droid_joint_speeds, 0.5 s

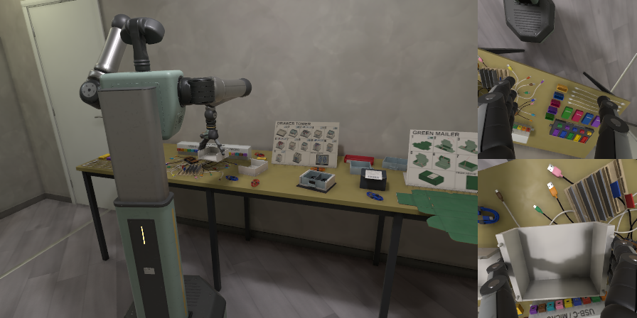R joints 88 29 -107 88 -71 1 84, 549 -157 122, -3 4 -100, 43 90 2, 126, tips 0 -84 140, 23 84 141, 0 83 140, -23 84 141. L joints 153 -17 146 132 32 28 81, 402 329 337, 0 1 -100, 0 100 1, 126, tips 0 76 145, 23 -74 147, 0 -74 147, -23 -74 147. Torso joints 827. Base. Camera -1153 -531 659, 94 11 -32, 11 -99 -4

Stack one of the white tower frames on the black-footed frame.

[0.07, 0.05, -0.06, 0.15, 0.03, 0.01, 0.09, 0.00, 0.000, 0.000, 0.000, 0.000, 0.000, 0.000, 0.000, 0.000, 0.000, 0.000, 0.000, 0.000, 0.00, -0.01, -0.01, 0.00, 0.01, 0.01, 0.00, 0.00, 0.000, 0.000, 0.000, 0.000, 0.000, 0.000, 0.000, 0.000, 0.000, 0.000, 0.000, 0.000, -0.002, 0.000, 0.000, 0.000]
